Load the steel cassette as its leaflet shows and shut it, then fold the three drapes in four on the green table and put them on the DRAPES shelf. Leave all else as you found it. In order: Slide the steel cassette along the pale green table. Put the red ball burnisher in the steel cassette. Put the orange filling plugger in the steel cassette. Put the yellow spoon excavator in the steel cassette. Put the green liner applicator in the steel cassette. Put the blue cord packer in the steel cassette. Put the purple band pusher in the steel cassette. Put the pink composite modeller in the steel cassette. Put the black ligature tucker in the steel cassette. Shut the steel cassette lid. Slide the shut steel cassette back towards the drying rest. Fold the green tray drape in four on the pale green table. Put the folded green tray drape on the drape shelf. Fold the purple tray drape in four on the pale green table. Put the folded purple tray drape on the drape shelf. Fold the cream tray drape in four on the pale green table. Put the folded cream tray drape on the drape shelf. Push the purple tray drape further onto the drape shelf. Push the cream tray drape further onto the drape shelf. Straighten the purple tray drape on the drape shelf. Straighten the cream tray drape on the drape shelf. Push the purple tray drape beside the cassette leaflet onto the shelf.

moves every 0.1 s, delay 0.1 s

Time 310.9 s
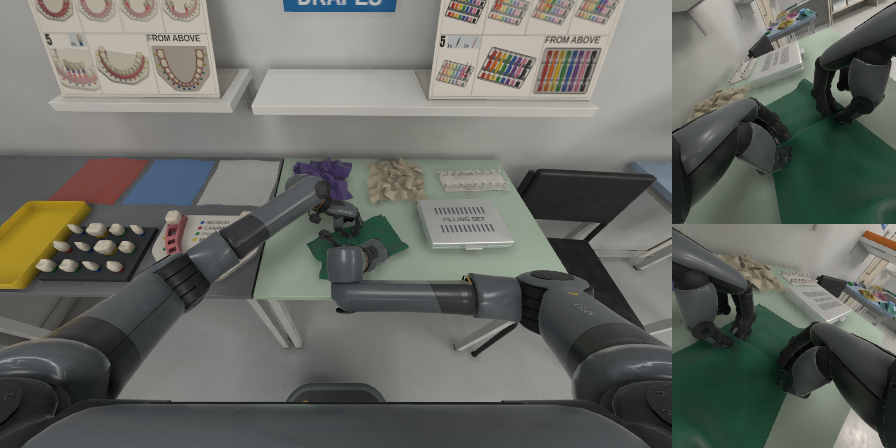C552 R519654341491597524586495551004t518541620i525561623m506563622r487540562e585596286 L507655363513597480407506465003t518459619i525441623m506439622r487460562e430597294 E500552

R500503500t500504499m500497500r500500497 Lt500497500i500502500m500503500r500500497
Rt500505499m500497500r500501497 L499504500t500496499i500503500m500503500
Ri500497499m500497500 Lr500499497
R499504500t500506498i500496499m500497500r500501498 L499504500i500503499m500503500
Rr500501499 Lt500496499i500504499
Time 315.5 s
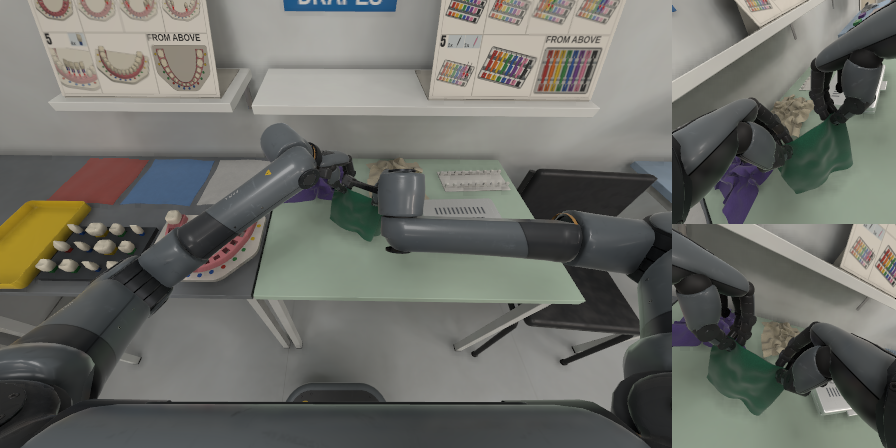C552 R524611359482596522541487590000t518542621i525558623m506559622r486543556e606564288 L503611370525597499444514418000t518458621i524443624m506445623r486457556e416595290 E500552

R503497518502484499500 L499498505503485499500
R503497519502484499500 L498498505502484499500
R502497519503484500500 L499497505502484499500
R502497519503485500500 L500497505503485499500
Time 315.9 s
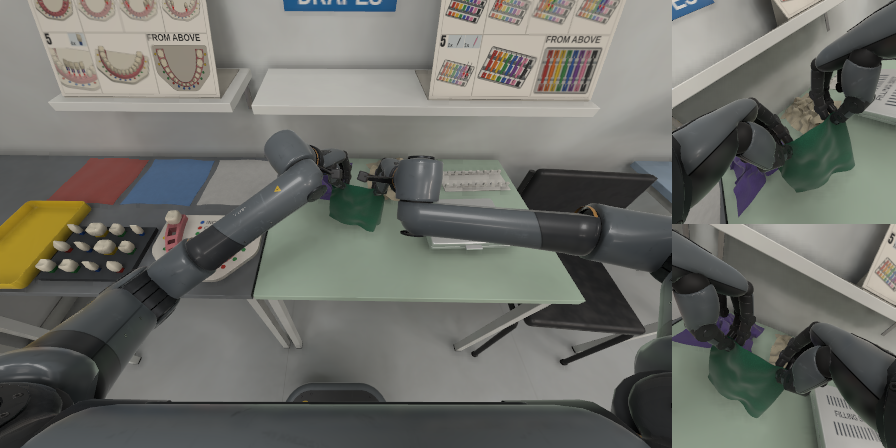C552 R525609367479596520518483597000t518542621i525558623m506559622r486543556e609560286 L502610373526596509465518408000t518458621i524443624m506445623r486457556e418599287 E500552

R501497516502487499500 L500498504503487499500
R501497514502489499500e500490502 L500499503502489499500
R500498510502491500500e500494501 L500499502501491499500
R500498507501494500500e500496501 L499499502501494500500
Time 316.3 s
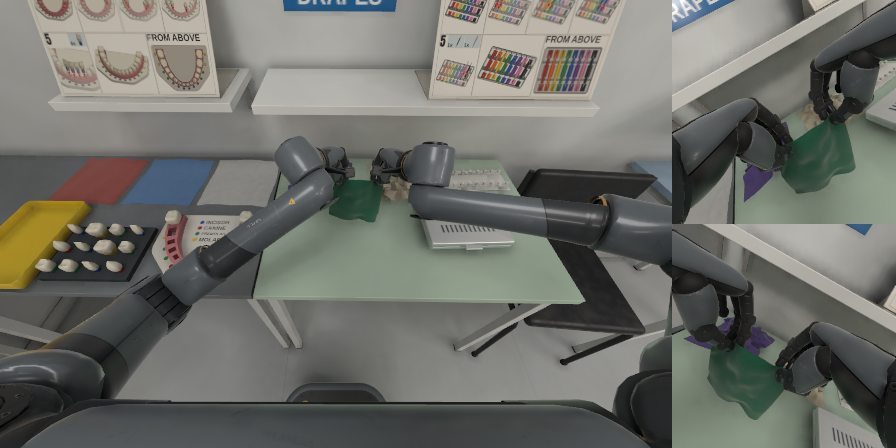C552 R526608374477595519498480598000t518542621i525558623m506559622r486543556e610557286 L501609375525595517485521404000t518458621i524443624m506445623r486457556e423602286 E500552

R500499504e500500500 L500499501501497500500
hold
hold
hold
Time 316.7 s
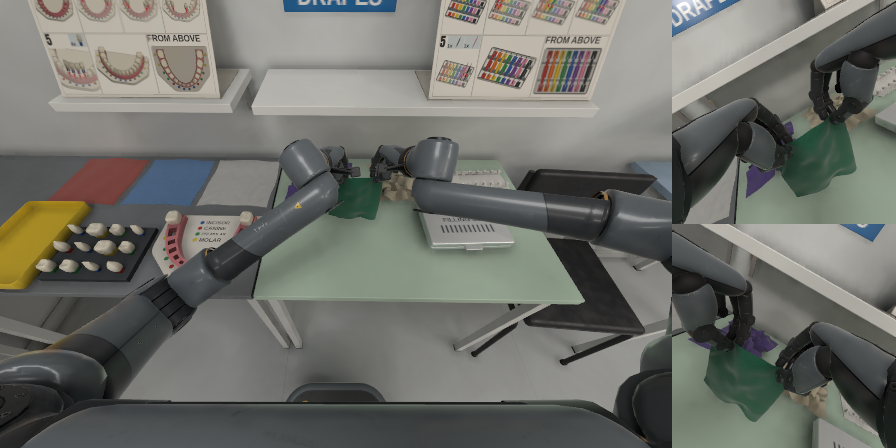C552 R526608376476595519492479597000t518542621i525558623m506559622r486543556e610557286 L501609375524595520490523403000t518458621i524443624m506445623r486457556e424602286 E500552

hold
hold
hold
hold
hold
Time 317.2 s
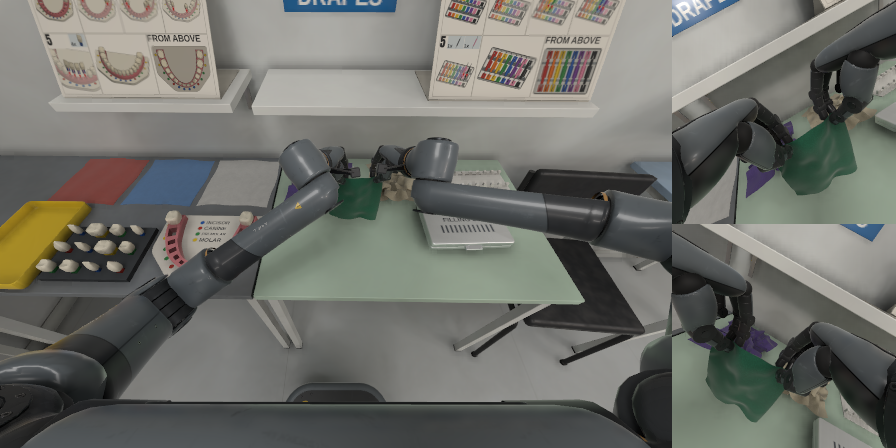C552 R526608376476595519492479597000t518542621i525558623m506559622r486543556e610557286 L501609375524595520490523403000t518458621i524443624m506445623r486457556e424602286 E500552

hold
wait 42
R500503498501499500500 L500504499
R500507496503499500500 L499508498502500500500
R500512495504500500500 L499512496503499500500
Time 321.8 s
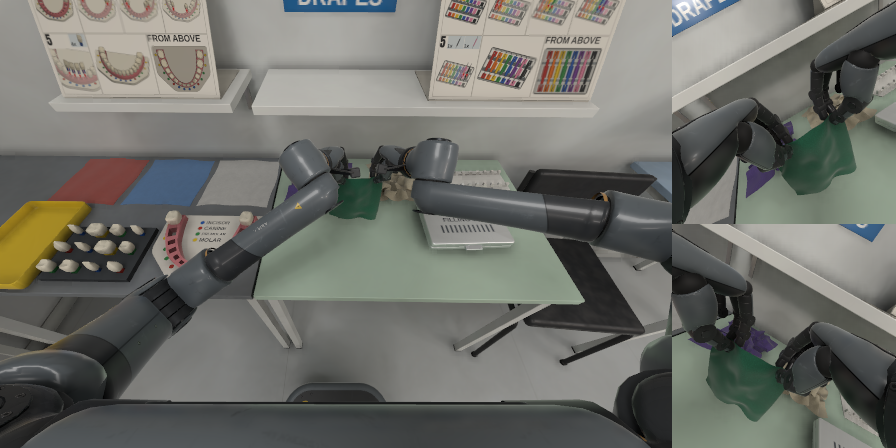C552 R526608376475595519492478597000t518542621i525558623m506559622r486543556e610557285 L501610375524595520490523403000t518458621i524443624m506445623r486457556e424603286 E500552

R500516494504500500500 L500515494504499499500
R500519491505499500500 L500518491506500499500
R499520487506499500500 L499521488506500499500e492511481
R498519483506500500500e504516489 L500520484506500500500e492511480
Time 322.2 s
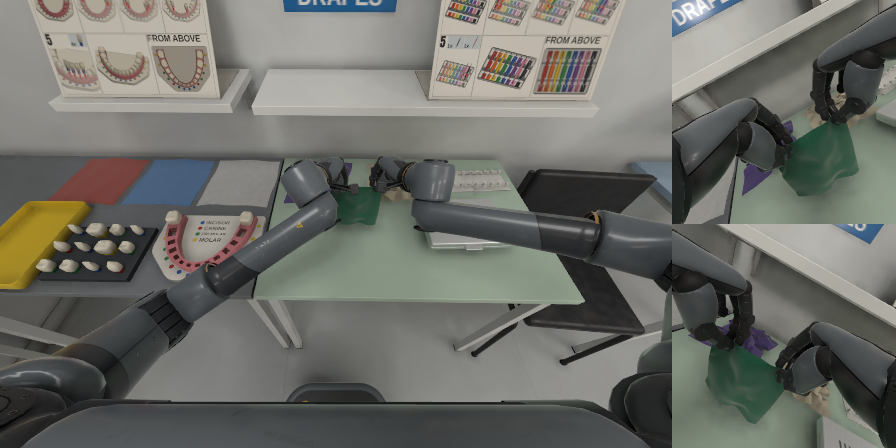C552 R526615374476594525491472596000t518542621i525558623m506559622r486543556e611563282 L501616373525593526491529405000t518458621i524443624m506445623r486457556e422606280 E500552

R499518480505500500500 L500518481505500500500e493511478
R500517479505500499500 L500516480505500499500
R500516479505500499500 L500516480505500499500
R499515479504500500500 L500516479504500500500
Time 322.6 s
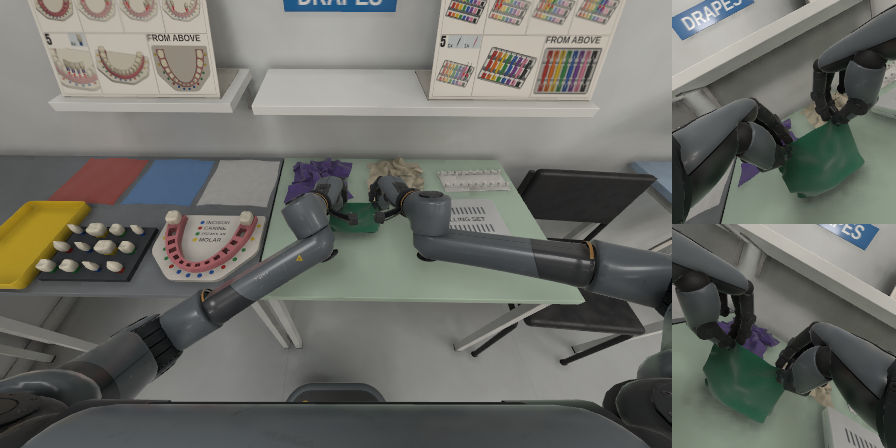C552 R526623366476591533491464593000t518542621i525558623m506559622r486543556e613570277 L501624366525591534491537407000t518458621i524443624m506445623r486457556e419611270 E500552

R499516479504500500500 L499516480504500500500
R500516480504500500500 L499516480505500499500
R500516479504500500500 L500516480505500499500
R500516479504499500500 L500516480504500500500e497505478
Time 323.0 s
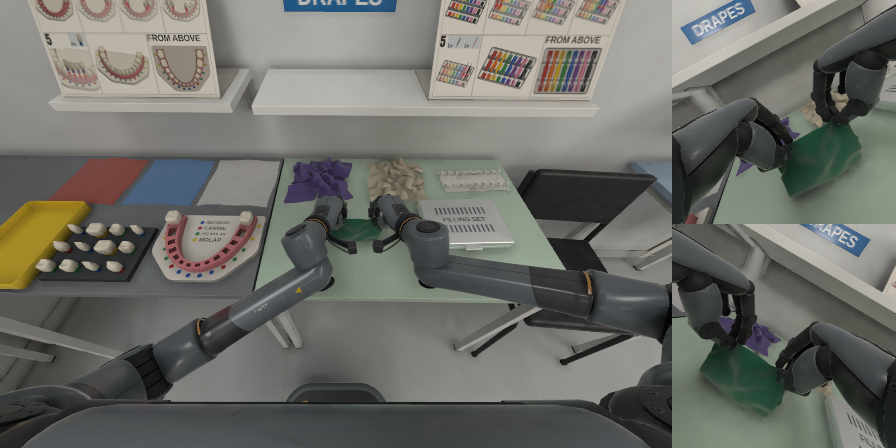C552 R526629357477589539491458590000t518542621i525558623m506559622r486543556e614576270 L501631357526588540491543410000t518458621i524443624m506445623r486457556e418615259 E500552

R499517480504499500500 L500517481503500500500e497504480
R499518481503500500500 L500518482503500499500e499504478
R500518482503500500500 L500518482503500499500e500504478
R500518482503500500500e500508490 L500518482503500500500e500503479
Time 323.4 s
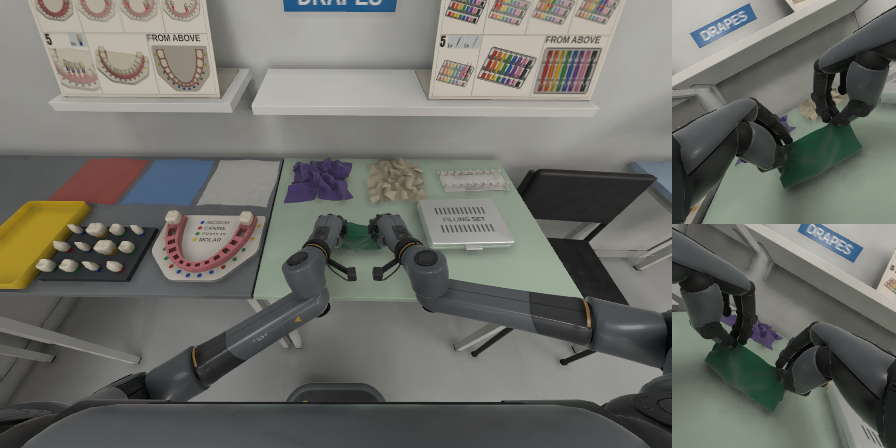C552 R525637349477587544491453588000t518542621i525558623m506559622r486543556e614582263 L501639348526586545491548413000t518458621i524443624m506445623r486457556e417617249 E500552

R500518481502500500500 L500518482503500500500
R500518481502500500500 L500518482503500500500
R500518481503500500500 L499517482503500499500
R499515484 L500515484502500499500
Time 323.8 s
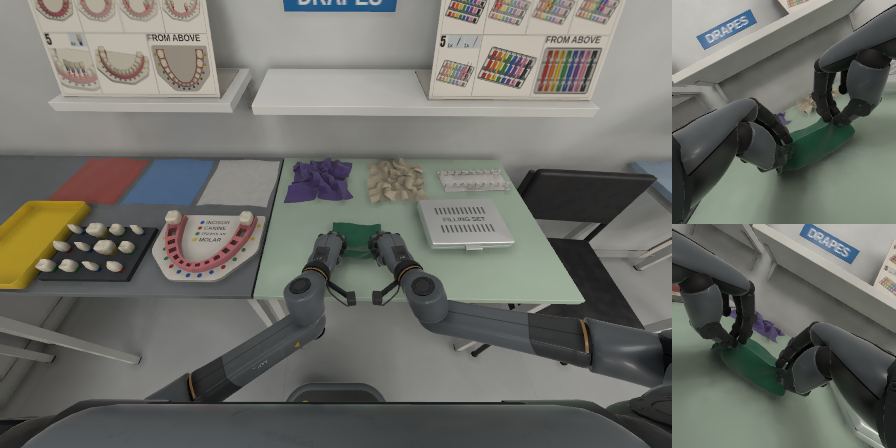C552 R526644341477585548491449586000t518542621i525558623m506559622r486543556e614586258 L501647340526584548491552415000t518458621i524443624m506445623r486457556e417618240 E500552

R500513487502500500500 L500513487502500500500
R500510491 L500510491
R500507493 L500507494
R500503497 L500503497
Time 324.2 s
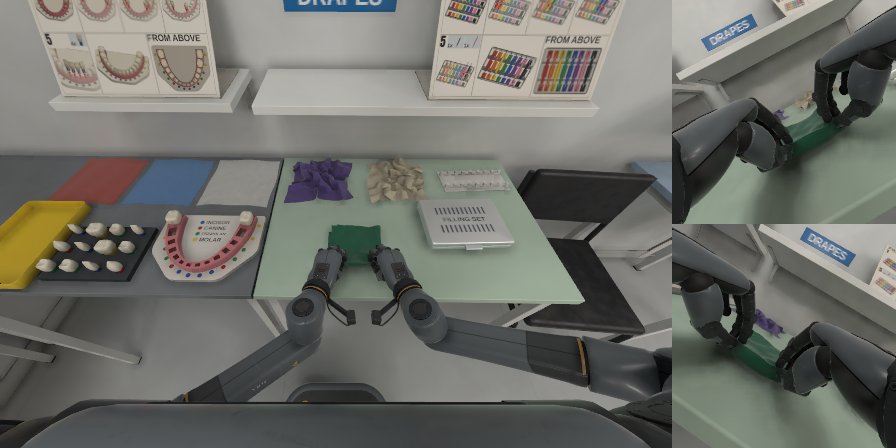C552 R525650335477583551491446584000t518542621i525558623m506559622r486543556e613589255 L501652335526582551491555417000t518458621i524443624m506445623r486457556e418618234 E500552

R500501499
hold
hold
L500500500
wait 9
R500500500501500500500
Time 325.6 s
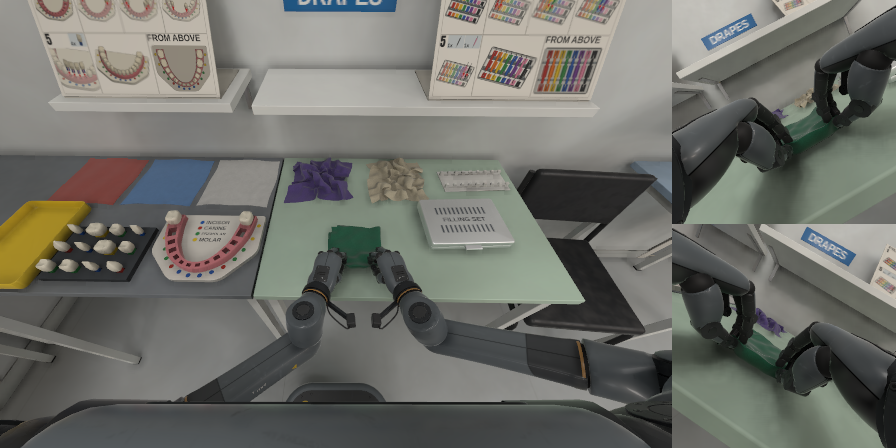C552 R525651334477583550491447584000t518542621i525558623m506559622r486543556e613589254 L501653334526582551491554417000t518458621i524443624m506445623r486457556e418618233 E500552

hold
hold
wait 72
R499495503 L500495503
R499490506 L499490506501500500500
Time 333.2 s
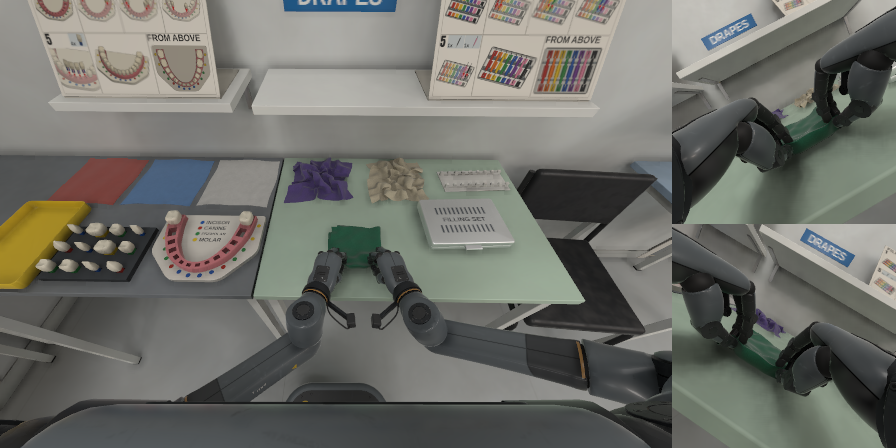C552 R525651334477583551491446584000t518542621i525558623m506559622r486543556e613590254 L501653334526582551491554417000t518458621i524443624m506445623r486457556e418618233 E500552

R499485509e502493508 L499485510e497499509
R498480513 L498480513
R497473517 L498474516500500499500
R497469519500500499500 L497469518
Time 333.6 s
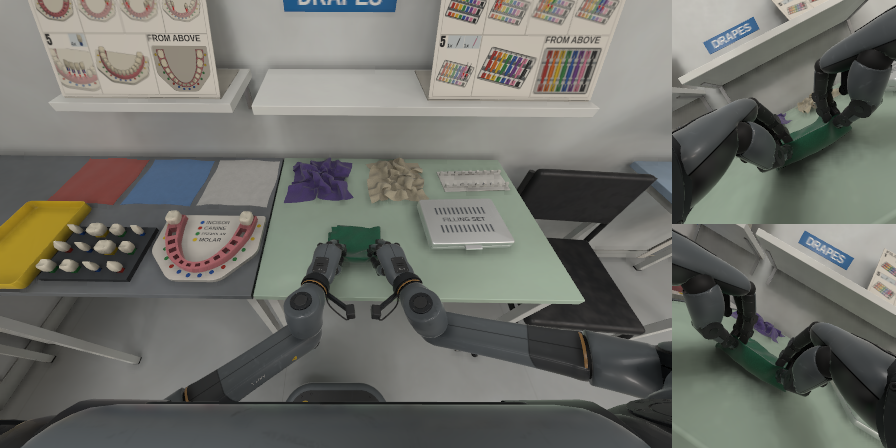C552 R525645338477583551491446584000t518542621i525558623m506559622r486543556e614587257 L500647338526582551491555417000t518458621i524443624m506445623r486457556e417618237 E500552

R497468519 L496468519
R496467520501500500500e501489515 L495468520501500500500e494496522
R495468520502500500500e499489516 L495468520e493495523
R493468521e498491516 L494468520502500500500e495494522
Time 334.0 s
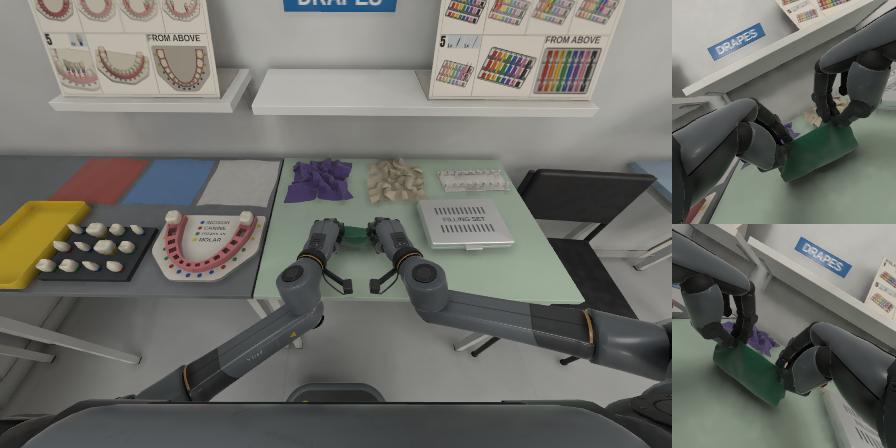C552 R523631346477583551491446583000t518542621i525558623m506559622r486543556e615583262 L499633346527581552492556417000t518458621i524443624m506445623r486457556e415617245 E500552

R493468520502501500500e497492516 L493468519
R493468519502501500500 L492468519502500500500
R492468519502500500500 L492469519502500500500
R492468520502500500500 L492468519502500500500
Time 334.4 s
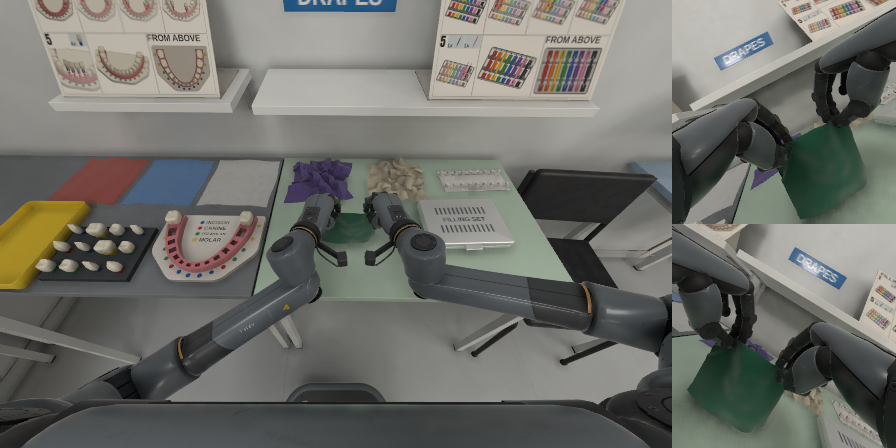C552 R521617355478582553491444582000t518542621i525558623m506559622r486543556e613579269 L496619355527580554492558419000t518458621i524443624m506445623r486457556e413614254 E500552

R491467518503500499500 L491468517502500500500
R489467515e494490518 L489467515502500500500e491489519
R487466512503500500500e493489519 L486467513502499500500e489487517
R485466511503500500500 L485467511503500500500
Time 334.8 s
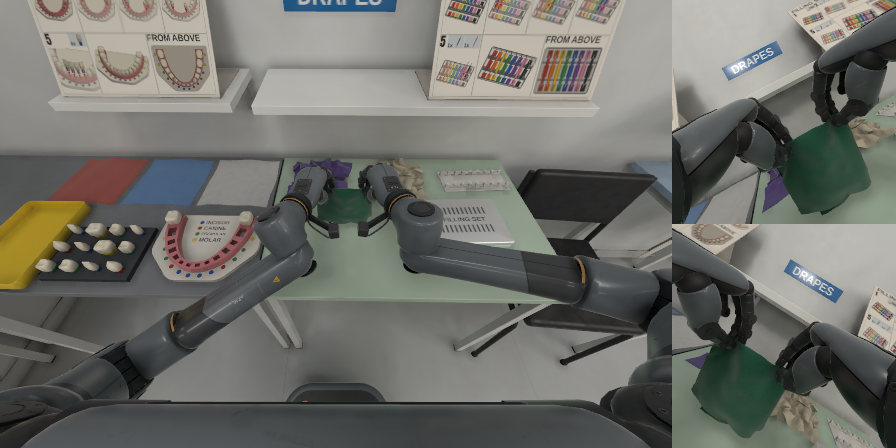C552 R517603363478580556490441580000t518542621i525558623m506559622r486543556e611575276 L492605363528578556492560420000t518458621i524443624m506445623r486457556e410610262 E500552

R484467510503500500500 L484468509503500500500
R484467509503500500500 L484467508503500500500
R484466509e489490519 L484467509
R484466509502500500500e487488520 L484467509502500500500
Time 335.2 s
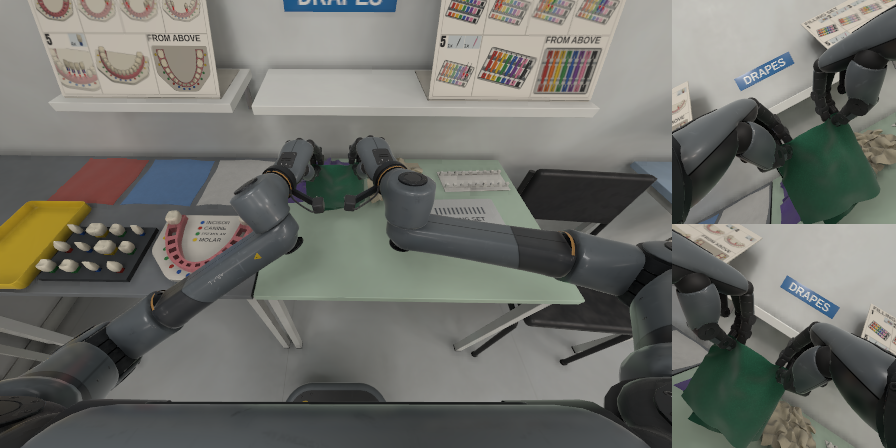C552 R510588367478578559490438578000t518542621i525558623m506559622r486543556e606572284 L485591367528576559492563423000t518458621i524443624m506445623r486457556e406605268 E500552

R484467510503500500500e487489518 L484467509503500500500
R484467509503500500500e485489518 L484467509503500500500
R484466509503500500500 L484467509
R484467509503500500500 L484467509502499500500
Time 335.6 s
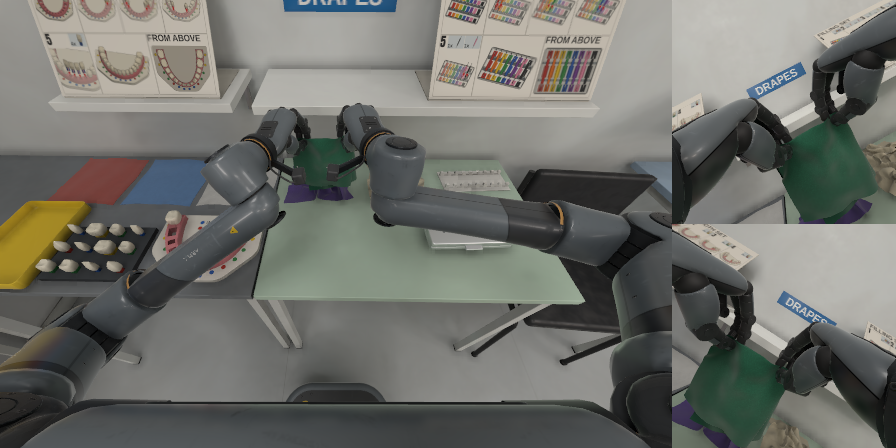C552 R503573371478576562490435576000t518542621i525558623m506559622r486543556e601567292 L478576371528573562492566425000t518458621i524443624m506445623r486457556e401599273 E500552

R484467509503500500500 L484467509503499500500
R484466509e484484516 L484467509503500500500e489481509
R484466509503500500500e482482516 L483467509503500500500
R484466509503500500500 L483467509503500500500
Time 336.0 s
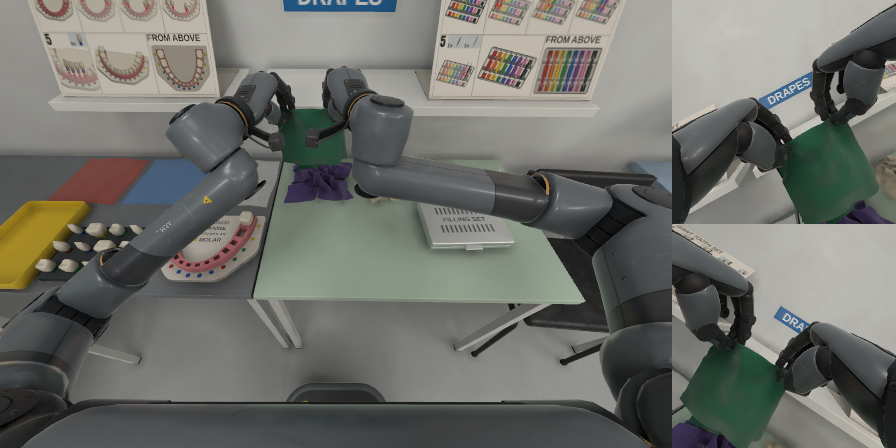C552 R496559375478574564490433574000t518542621i525558623m506559622r486543556e593562300 L471561376528571564493568428000t518458621i524443624m506445623r486457556e397591277 E500552

R485466510503500500500 L484467510503500500500
R485467511503500499500 L485467512503500500500
R486468513504500499500 L486468514503500500500
R487468515505500500500e484483509 L487469515504500500500
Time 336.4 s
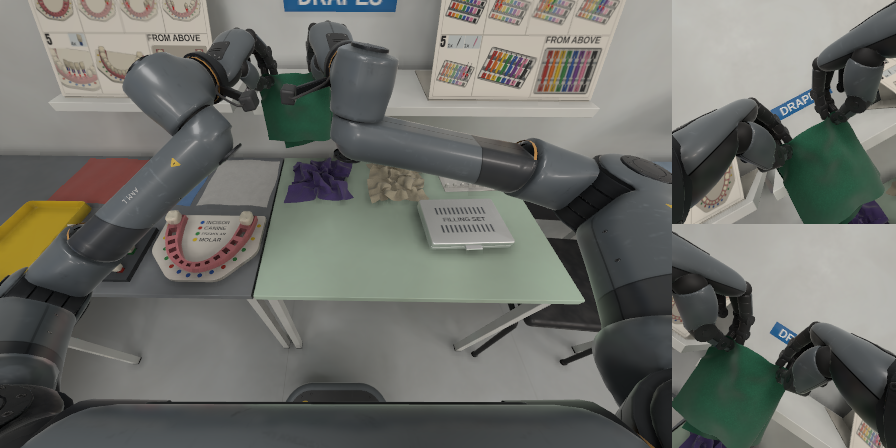C552 R489544380479571567490430571000t518542621i525558623m506559622r486543556e586555306 L464547380528568567493572430000t518458621i524443624m506445623r486457556e394583281 E500552

R488469517505500500500 L488470517505500499500
R489470517505500500500 L489470518505500500500
R491473515504500500500 L491473516504500500500
R492478513503500500500 L492479513503499500500
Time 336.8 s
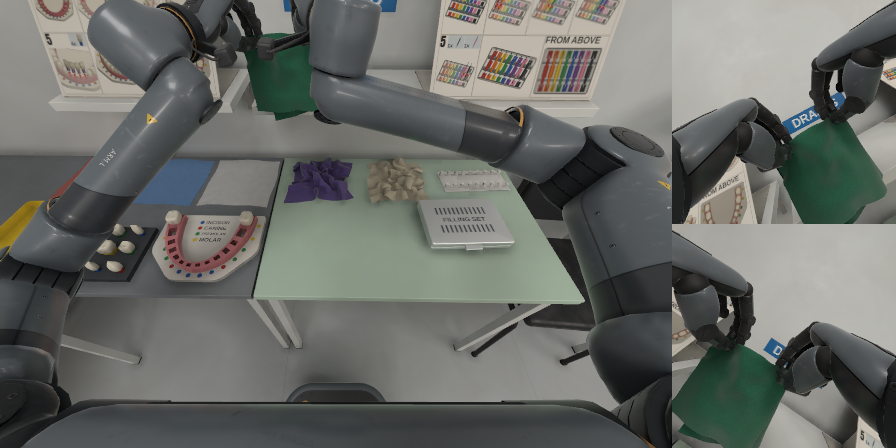C552 R483530387479567572489426566000t518542621i525558623m506559622r486543556e578548310 L459533388528564571493576435000t518458621i524443624m506445623r486457556e394576286 E500552

R494484509503500500500 L494484510503499499500
R496489506 L496489507
R498493503 L498494503501500500500
R500498501501500501500
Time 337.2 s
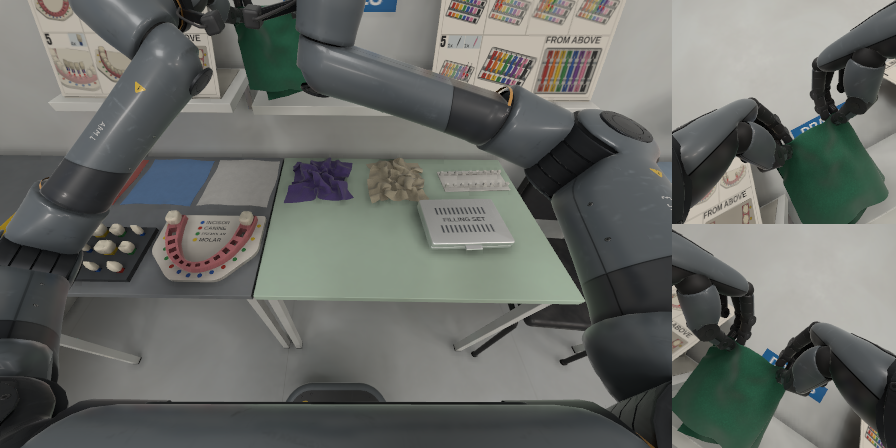C552 R481523392480564574489423563000t518542621i525558623m506559622r486543556e573545311 L456525393528561574494578438000t518458621i524443624m506445623r486457556e395573289 E500552

hold
hold
hold
hold
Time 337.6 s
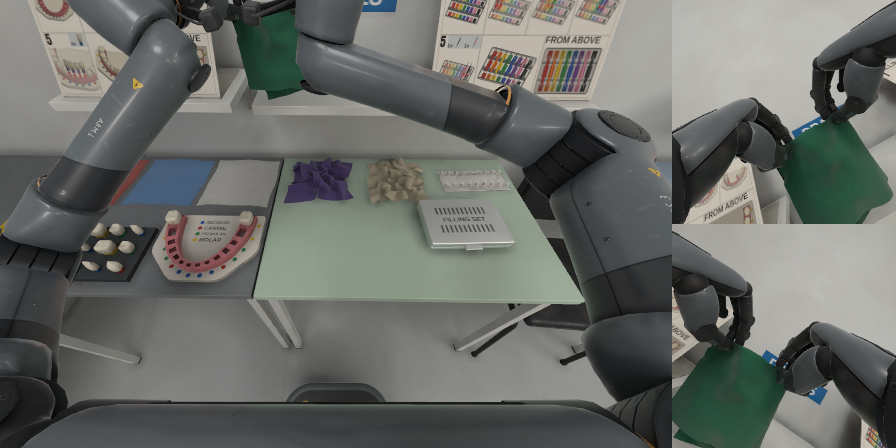C552 R481522392479563575490423563000t518542621i525558623m506559622r486543556e573545311 L456525393528561574493578438000t518458621i524443624m506445623r486457556e395573289 E500552

hold
B506500500
B519500500
B533500500
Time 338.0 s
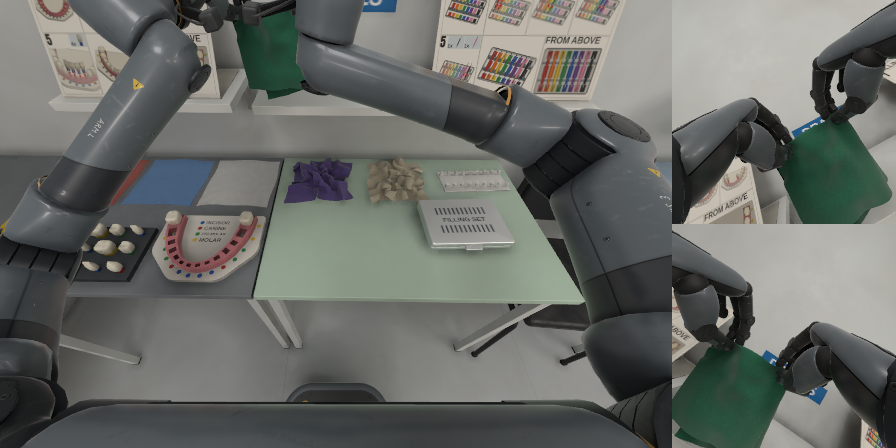C552 R481522392479563575490423563000t518542621i525558623m506559622r486543556e573545312 L456525393528561574493578438000t518458621i524443624m506445623r486457556e395573290 E500552

B541500500
B542500500
B535500500
B522500500
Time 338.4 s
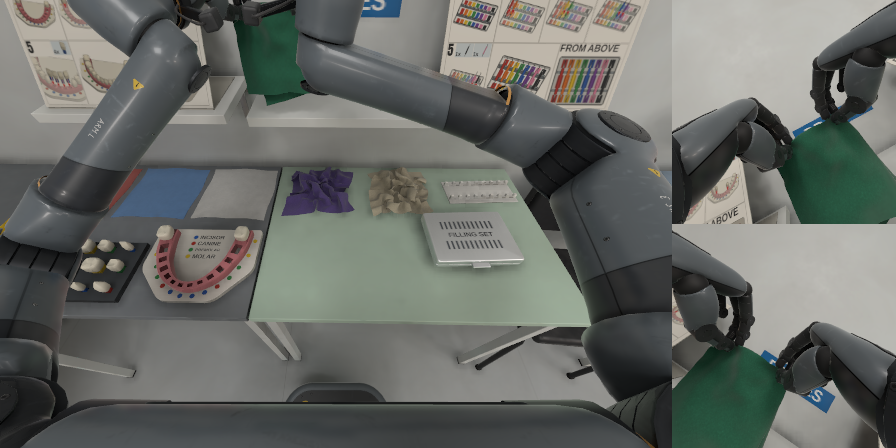C552 R481523392479564574490423563000t518542621i525558623m506559622r486543556e573545310 L456526393528561574493578438000t518458621i524443624m506445623r486457556e395572288 E500552

hold
R500494488
hold
hold
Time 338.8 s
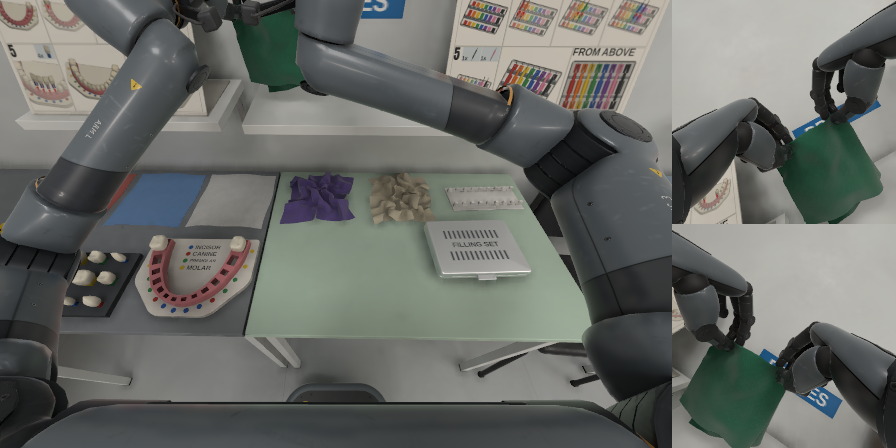C552 R481523391479564574490423563000t518542621i525558623m506559622r486543556e573545309 L456525392528561574493578438000t518458621i524443624m506445623r486457556e395572287 E500552

hold
hold
hold
hold
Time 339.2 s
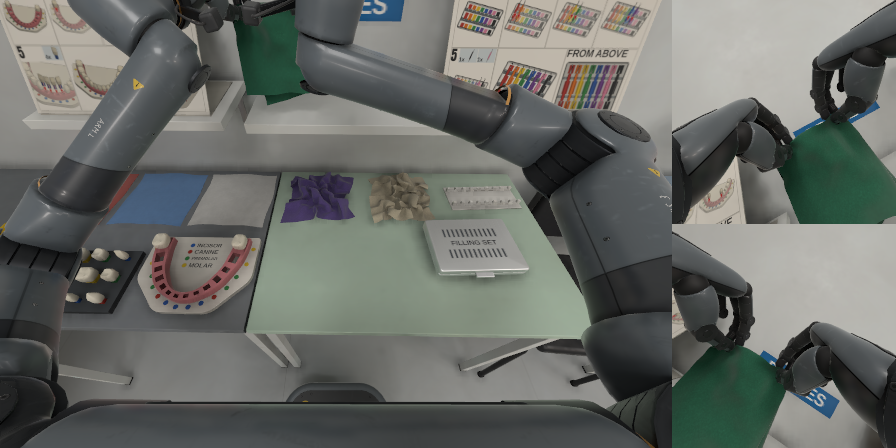C552 R481523392479564574490423563000t518542621i525558623m506559622r486543556e573545310 L456525393528561574493578438000t518458621i524443624m506445623r486457556e395573289 E500552

hold
hold
hold
R500502503 L500502503
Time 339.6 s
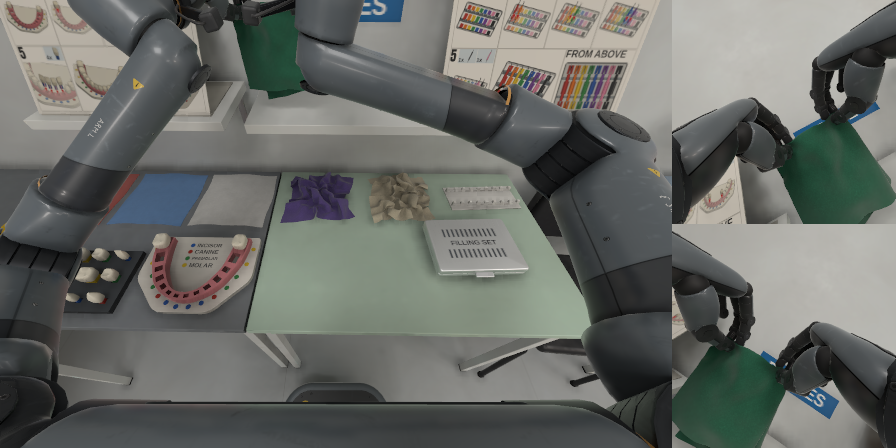C552 R480522392479563575490423563000t518542621i525558623m506559622r486543556e573545312 L456525393528561574493579438000t518458621i524443624m506445623r486457556e395573290 E500552

hold
hold
hold
hold
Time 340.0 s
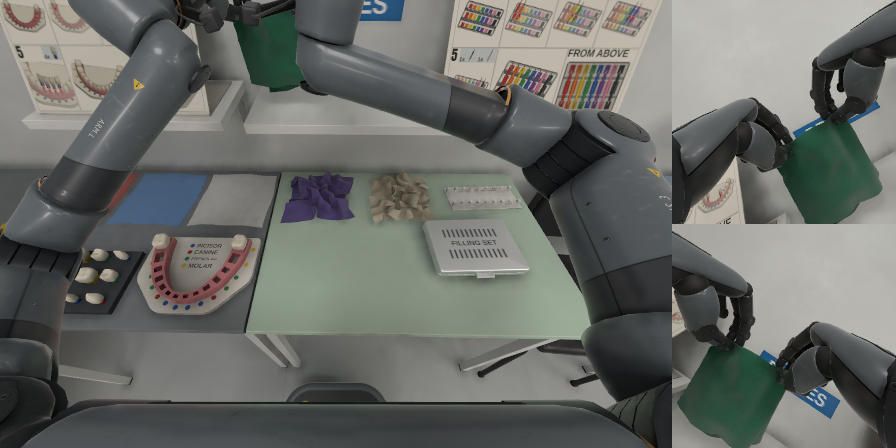C552 R480522392479563575490423563000t518542621i525558623m506559622r486543556e573545311 L456525393528561574493578438000t518458621i524443624m506445623r486457556e395573289 E500552

hold
hold
hold
hold
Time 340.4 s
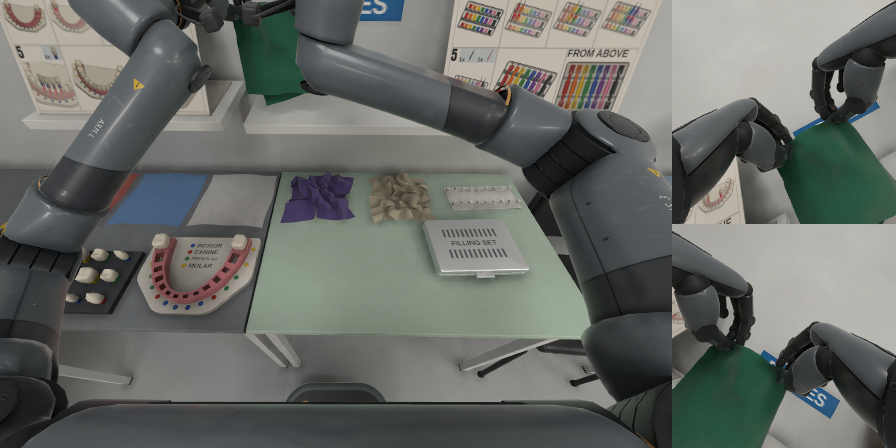C552 R480523392479563575490423563000t518542621i525558623m506559622r486543556e573545311 L456525393528561574493578438000t518458621i524443624m506445623r486457556e395573289 E500552

hold
hold
hold
hold
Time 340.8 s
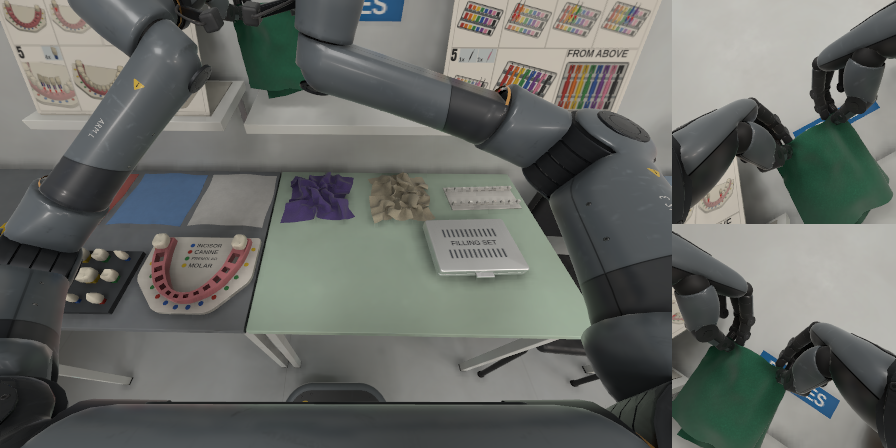C552 R480522392479563575490423563000t518542621i525558623m506559622r486543556e573545311 L456525393528561574493578438000t518458621i524443624m506445623r486457556e395573289 E500552

hold
hold
hold
hold
